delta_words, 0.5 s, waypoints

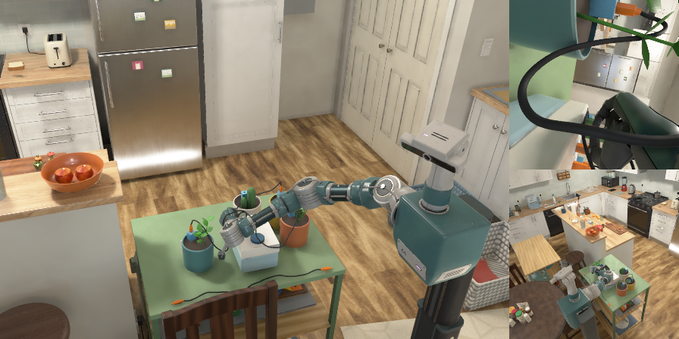R -40 1228 1544, 53 48 70, -76 -10 65, 0, tips 15 35 106, 19 57 108, 6 44 67, -10 41 60, -21 41 53. Base. Camera 1374, 1 54 84, 100 -2 0

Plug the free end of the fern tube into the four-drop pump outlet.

R left 2 down 1 near 1 tipnear 16 ccw 2 tipleft 11 open 12t504492500i498508500m500499507r500499506l500499505 B500500500
